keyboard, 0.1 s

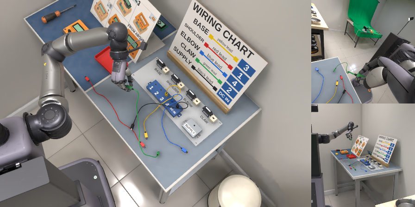R -73 968 513, 36 92 -16, -39 0 -92, 2, tips 12 29 104, 13 50 105, 6 37 53, -8 36 47. Base. Camera 1286, 2 91 42, 100 -2 0

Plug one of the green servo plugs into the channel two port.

> a9 f15 w11 e3 l1 x2
